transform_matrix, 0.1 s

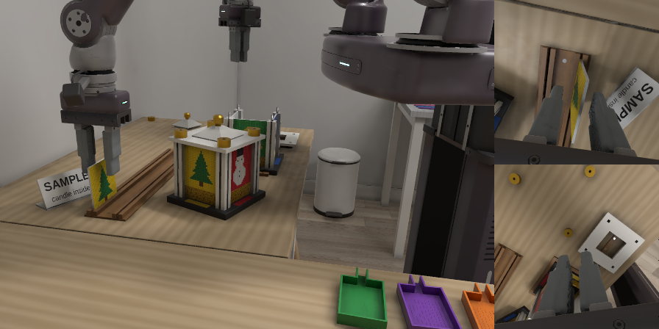R 303 -344 220, 0 0 -100, -86 -50 0, 13. L 552 99 76, 0 0 -100, 97 -26 0, 32. Base. Camera 372 800 314, -8 -94 -32, -100 8 3
right matrix: 0.502 -0.865 0.002 0.303 -0.865 -0.502 0.000 -0.344 0.001 -0.002 -1.000 0.220; gripper: 0.013
left matrix: 0.261 0.965 0.000 0.552 0.965 -0.261 0.000 0.099 0.000 0.000 -1.000 0.076; gripper: 0.032
base: 0.000 0.000 0.000

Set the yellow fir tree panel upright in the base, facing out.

right matrix: 0.502 -0.865 0.002 0.303 -0.865 -0.502 0.000 -0.343 0.001 -0.002 -1.000 0.220
left gripper: 0.000
